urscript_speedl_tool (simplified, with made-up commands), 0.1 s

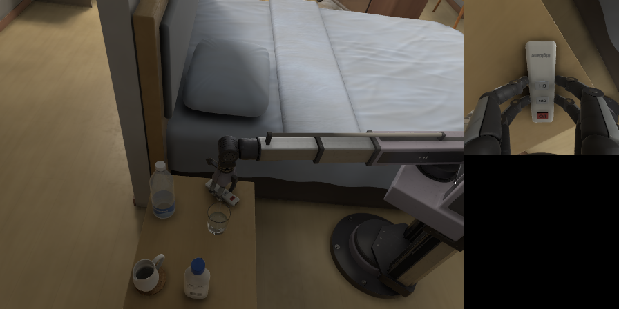R 73 1066 773, 0 100 0, 62 0 78, 37, tips 19 -26 146, 18 27 146, -18 27 146, -18 -26 146. Camera 1647, 8 74 67, 99 -10 0

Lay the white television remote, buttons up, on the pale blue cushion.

speedl(in_tool([0.000, 0.000, -0.091, 0.00, 0.00, 0.00]), a=5)
rq_move(210)
set_thumb([0.000, 0.000, 0.000])
set_index([0.000, 0.000, 0.000])
set_middle([0.000, 0.000, 0.000])
set_ring([0.000, 0.000, 0.000])
